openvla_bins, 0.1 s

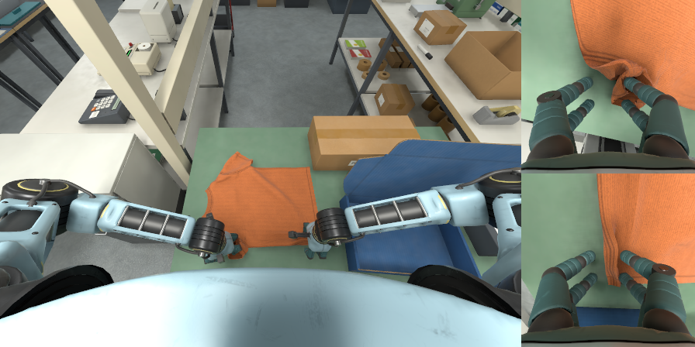R 170 231 640, 0 49 87, 0 -87 49, 32, tips 19 -24 131, 19 24 131, -19 24 131, -19 -24 131. L -120 250 623, 0 49 87, 94 -30 17, 41, tips 19 29 131, 19 -28 131, -19 -29 131, -19 28 131. Base. Head 0 60. Camera 695, 0 -50 -87

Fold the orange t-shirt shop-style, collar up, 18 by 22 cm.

129 129 123 128 128 128 72 128 128 128 128 128 128 128 128 128 128 128 128 127 129 122 128 127 126 92 128 128 128 128 128 128 128 128 128 128 128 128 128 128 128 128 128
